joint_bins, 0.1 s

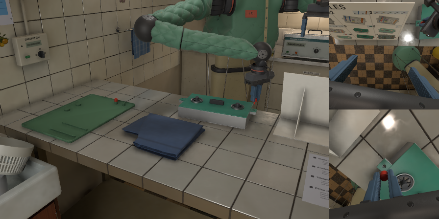R joints 76 55 -95 125 -107 81 53, 599 -209 118, 0 0 -100, 32 -95 0, 16. L joints 93 31 -82 114 -84 98 -150, 657 4 397, 0 0 -100, -81 -59 0, 110. Torso joints 855. Base. Camera 1707 -850 589, -90 18 -40, 20 98 0

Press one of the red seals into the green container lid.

126 127 127 127 126 126 128 0 128 128 128 128 128 128 128 255 128 128 128 128
